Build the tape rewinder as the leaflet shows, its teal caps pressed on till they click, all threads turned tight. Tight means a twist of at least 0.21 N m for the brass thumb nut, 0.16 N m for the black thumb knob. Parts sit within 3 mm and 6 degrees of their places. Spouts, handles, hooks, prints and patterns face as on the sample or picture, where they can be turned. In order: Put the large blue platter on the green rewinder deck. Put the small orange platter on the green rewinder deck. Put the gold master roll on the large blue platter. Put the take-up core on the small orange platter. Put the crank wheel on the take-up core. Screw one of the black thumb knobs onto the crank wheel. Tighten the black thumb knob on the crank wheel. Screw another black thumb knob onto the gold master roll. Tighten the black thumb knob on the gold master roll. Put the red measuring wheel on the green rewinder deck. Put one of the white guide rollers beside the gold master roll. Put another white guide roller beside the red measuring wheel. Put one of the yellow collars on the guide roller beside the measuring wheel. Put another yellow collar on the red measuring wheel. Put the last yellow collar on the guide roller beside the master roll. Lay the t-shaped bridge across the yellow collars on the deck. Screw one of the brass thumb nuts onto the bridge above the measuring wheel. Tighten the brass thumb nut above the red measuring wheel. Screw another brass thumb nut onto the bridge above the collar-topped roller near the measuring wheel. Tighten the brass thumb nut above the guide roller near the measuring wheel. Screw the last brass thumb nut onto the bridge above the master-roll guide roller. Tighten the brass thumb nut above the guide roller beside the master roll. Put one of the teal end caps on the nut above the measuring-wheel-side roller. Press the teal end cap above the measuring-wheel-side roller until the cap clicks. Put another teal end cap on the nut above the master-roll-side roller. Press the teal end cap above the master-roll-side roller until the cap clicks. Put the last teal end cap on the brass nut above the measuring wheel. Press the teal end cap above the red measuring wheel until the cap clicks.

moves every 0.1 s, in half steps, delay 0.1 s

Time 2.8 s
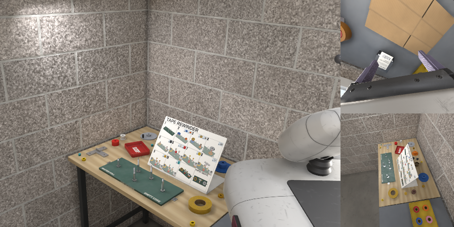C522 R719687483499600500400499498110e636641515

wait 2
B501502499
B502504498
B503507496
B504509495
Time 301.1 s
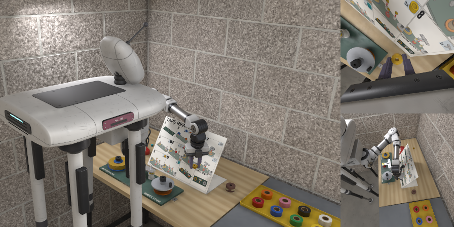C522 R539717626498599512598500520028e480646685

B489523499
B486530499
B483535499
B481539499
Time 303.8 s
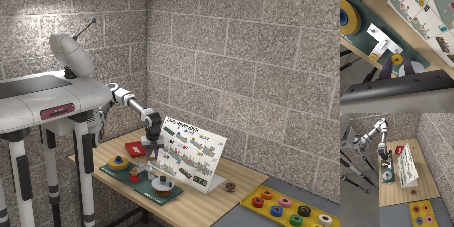C522 R485716642498599512598500519028e426646702

R496526504
R495526507
R497528505
R497530503
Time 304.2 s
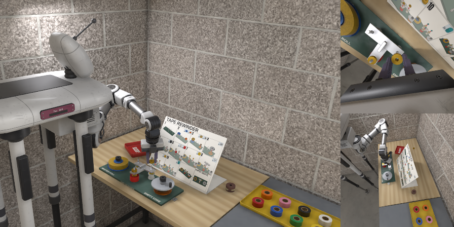C522 R484721643498599512598500519028e426648702

R500532500
R500532500
R500530500
R500528500
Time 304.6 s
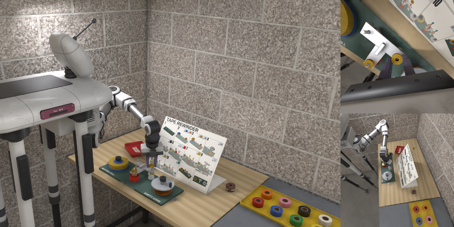C522 R484729643498599512598500519028e427652703

R499518499
hold
hold
R499504499500500500515
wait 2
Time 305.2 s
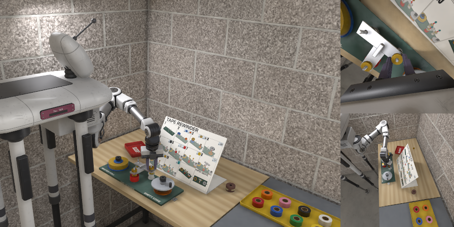C522 R484730643498599512598500519028e428652703

hold
hold
hold
R500498503497500500500
R500498503490500498500
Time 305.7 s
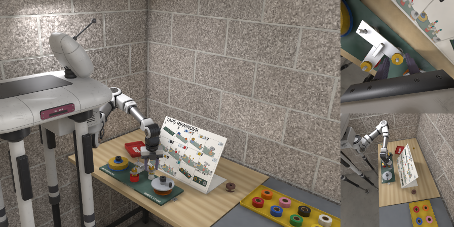C522 R484731643498599512598500519043e428653703

R500498503485500498500
R499498501483500496500
R501500501486500496500
R500500500
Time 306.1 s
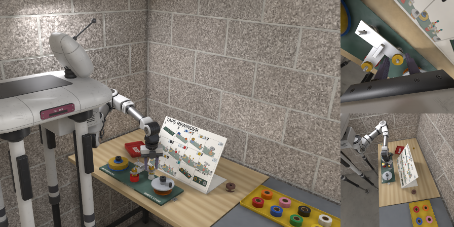C522 R484731643499600503598500519043e422656705

R500500500
hold
R500500500500500500460
R500500500500500500460
R500500500500500500460
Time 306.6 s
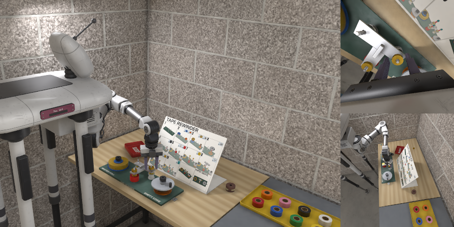C522 R484731643500600500598500519043e420657705

hold
R500500500500500500461
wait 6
R499502499
hold
hold
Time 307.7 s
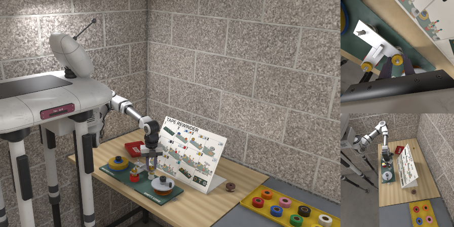C522 R484731643501600500598499519028e420657705

R499502499500536500500
R499502499500572500500
R499502499501602501500
R497502500501614501500e498514504
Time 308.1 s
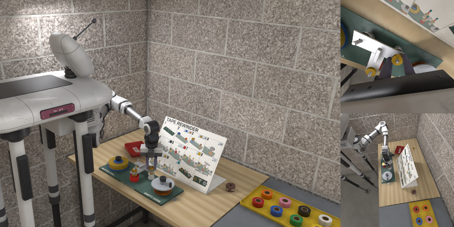C522 R484731643500600500598500479028e420658705

R497502500500622500500
R497502500500622500500
R497502500501622501500
R497502500501622501500
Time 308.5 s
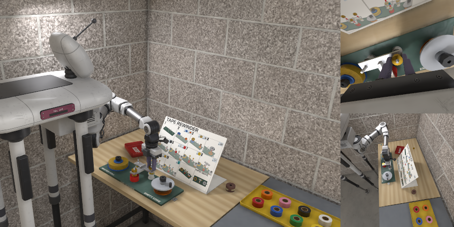C522 R484731643500600500551500414028e420660706

R497502500501622501500
R497502500501622501500e498514504
R497502500501622499500
R497502500501622499500
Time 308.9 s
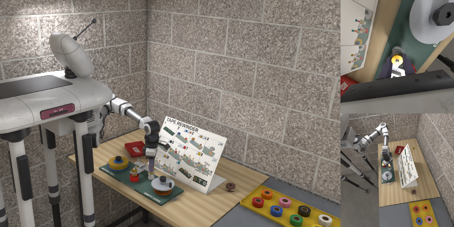C522 R484731643500600500481500402028e420662706

R497502500503624500500
R497502503503624500500
R497502503503622500500
R497502503503622500500
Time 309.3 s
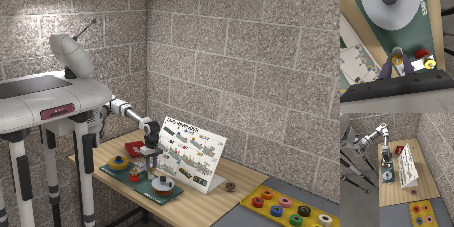C522 R484731643500600499410500457028e419664706

R499502501503622500500e500510503
R499502501503622500500
R499502501501622499500
R499502501501622499500
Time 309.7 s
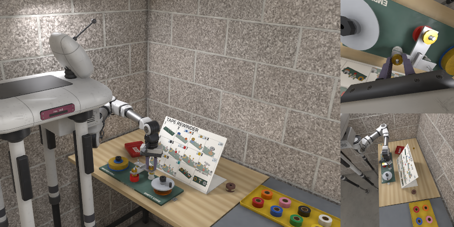C522 R484731643500600500404500528028e420665706

R499502501500622500500
R499502501500622500500
R499502501501622499500
R499502501501622499500
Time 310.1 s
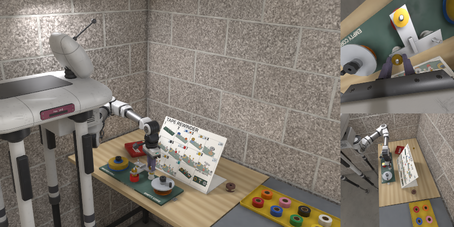C522 R484731643500600500466500594028e419666706

R499502501503622500500e501512501
R499502501501618501500
R499502501501598501500
R499502501501570499500
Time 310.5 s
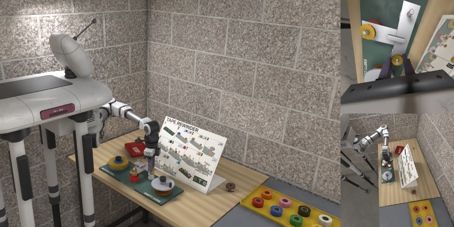C522 R484731643500600500541500591028e419668706

R499502501501538499500
R500502500501516501500
R500502500501504501500
hold
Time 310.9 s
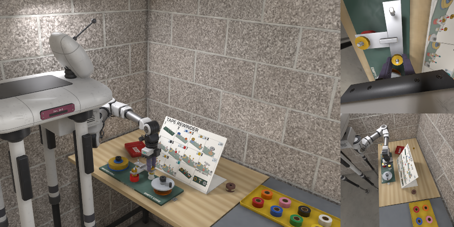C522 R484731643500600500557500582028e420668706

hold
R499502501500500500510
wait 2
R500502500
R501500499500476500500
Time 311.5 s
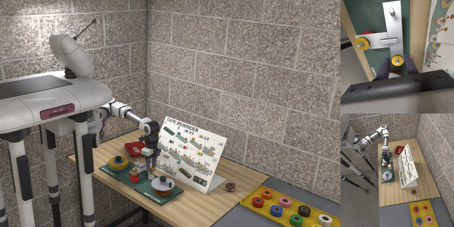C522 R484731644500600500557500582038e419668706

R501500499500434500500
R500500500500398500500
R500500500500384500500
R500500500500380500500e499496501
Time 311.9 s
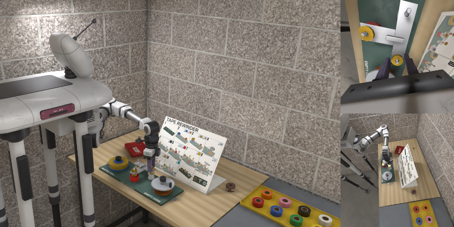C522 R484731643500600500512500599038e419667706

R500500500500380500500
R499500501500378500500
R500500500500378500500
R500500500500380500500e499498501
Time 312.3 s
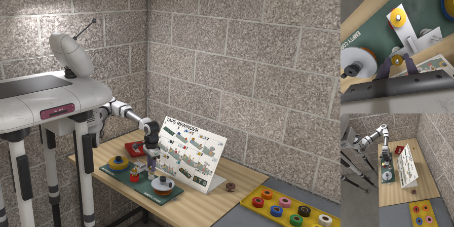C522 R484731643500600500434500575038e420665706

R500500500497380500500
R500500500497380500500
R500500500500378500500
R500500500500380500500e500494500
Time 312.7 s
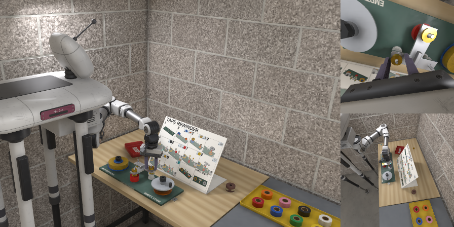C522 R484731643500600500400500503038e419664706

R500500500500380500500
R500500500500380500500
R500500500500378500500
R500500500500378500500e499496501
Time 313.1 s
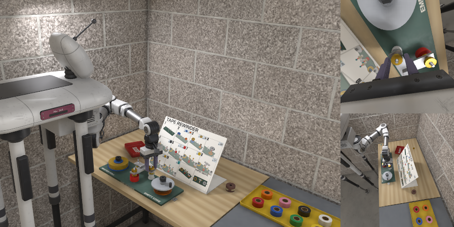C522 R484731643500600500431500428038e420663706

R500500500499380499500
R500500500499380499500
R500500500500380500500
R500500500500378500500
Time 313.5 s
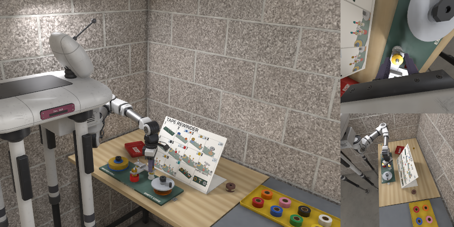C522 R484731644500600500496500400038e419662706

R501500499500380500500e503496500
R500500500500380500500
R500500500499380499500
R500500500500378500500
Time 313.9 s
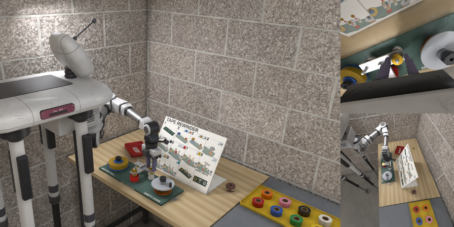C522 R484731643500600500571500430038e420661706

R500500500500378500500
R500500500499382501500
R500500500499386499500
R500500500500412500500e499498501
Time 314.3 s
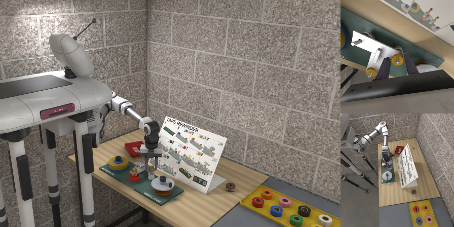C522 R484731643500600500599500515038e420657705

R500500500500454500500
hold
hold
R500500500500500500462
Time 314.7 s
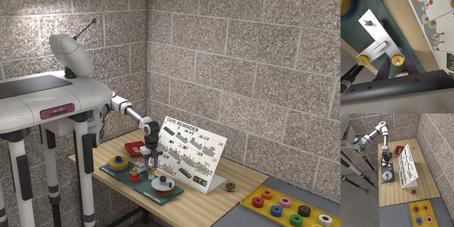C522 R484731643500600500590500544038e420658705

hold
hold
hold
hold
hold
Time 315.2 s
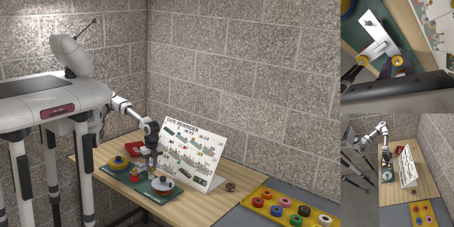C522 R484731643500600500590500544028e420658705

R500500500500524500500
R500500500500566500500
R499500499500602500500
R499500499500618500500
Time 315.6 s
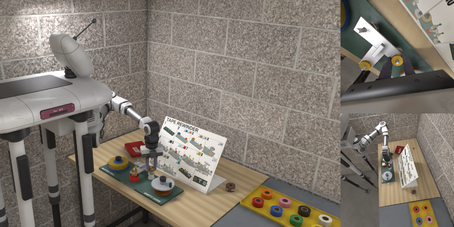C522 R484731644500600500599500517028e420658705

R499500499500620500500
R499500499500620500500
R497500500500620500500e499514501
R497500500501622499500
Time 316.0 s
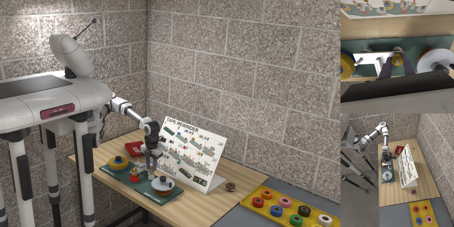C522 R484731643500600500579500439028e420660706

R497500500501622499500
R497500500500622500500
R497500500501620501500
R497500500501620501500e500510503
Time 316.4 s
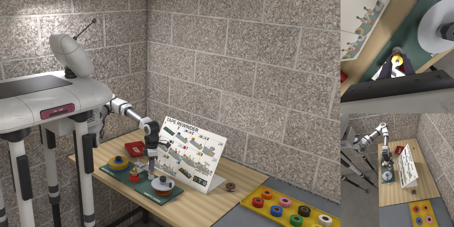C522 R484731643501600500498500400028e420662706

R497500500501620501500
R496500501503622500500
R496500501503622500500
R497500503503622500500
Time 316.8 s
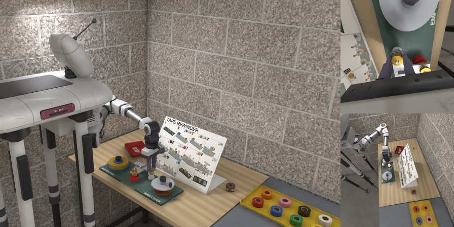C522 R484731643501600500432500427028e420663706

R497500503503620500500e499508501
R497500503503620500500
R499500501503620500500
R499500501501622499500
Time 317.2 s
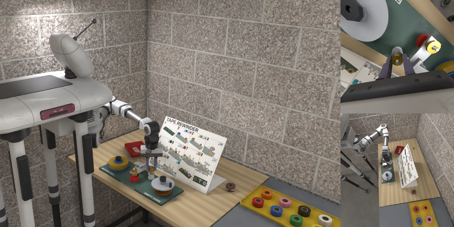C522 R484731643500600500401500511028e420665706

R499500501500622500500
R499500501500620500500
R499500501501620499500
R499500501501620499500e500512500
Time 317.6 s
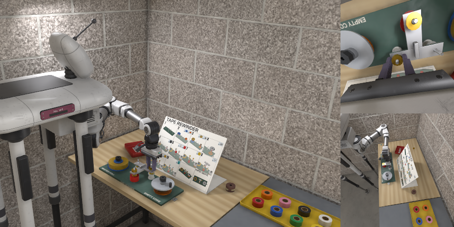C522 R484731643500600500441500581028e420666706

R499500501501622499500
R499500501500622500500
R499500501501618501500
R499500501503614500500
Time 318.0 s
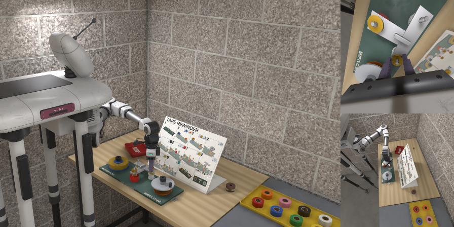C522 R484731643500600500520500598028e419667706

R500500500501588499500
R500500500500548500500
hold
hold
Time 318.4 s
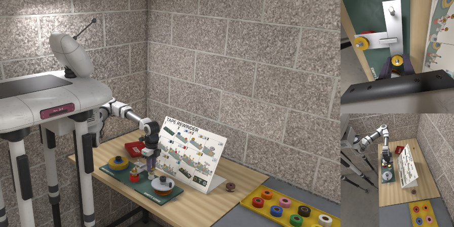C522 R484731643500600500557500582028e420667706

hold
R500500500500500500510
hold
hold
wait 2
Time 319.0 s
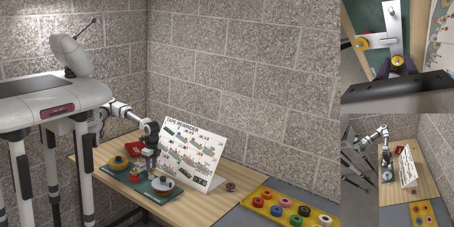C522 R484732643500600500557500582038e419667706

hold
R500500500500476500500
R500500500500434500500e500502500
R500500500500398500500
R500500500500384500500
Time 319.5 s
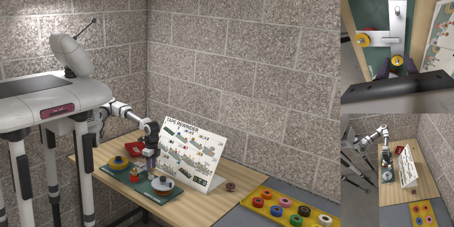C522 R484732643500600500532500595038e419667706

R500500500500380500500
R500500500500380500500e499498501
R500500500500380500500
R500500500500380500500
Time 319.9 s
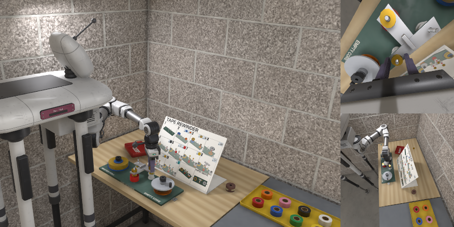C522 R484732643500600500462500592038e420666706

R500498500500378500500
R500500500499378499500
R500500500499380499500e496500501
R500500500497380500500
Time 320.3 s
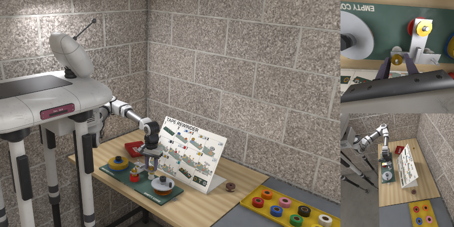C522 R484732643501600500403500524038e420665706

R500500500499380501500
R500500500500378500500
R500500500500378500500
R500500500500380500500e499498501
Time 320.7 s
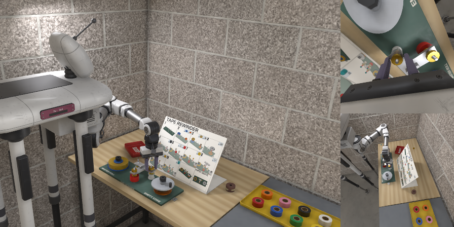C522 R484732643500600500412500453038e420664706

R500500500500380500500
R500500500500380500500
R500500500500380500500
R500500500499378499500
